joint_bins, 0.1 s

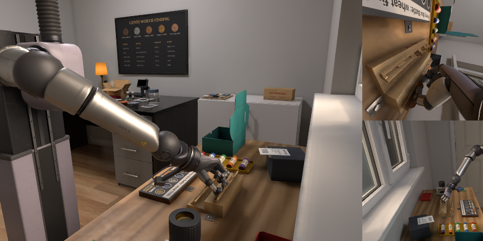R joints 91 33 52 77 -51 3 -86, 644 -77 805, 70 -9 -71, 13 99 0, 6, tips 14 25 90, 15 52 91, 5 37 59, -9 34 53. Torso joints 749. Base. Camera 750 -662 1130, -35 91 -23, 94 35 -2

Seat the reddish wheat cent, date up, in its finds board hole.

129 128 128 128 128 127 128 0 128 128 128 128 128 128 128 128 128 128 128 127 128 128 128 128
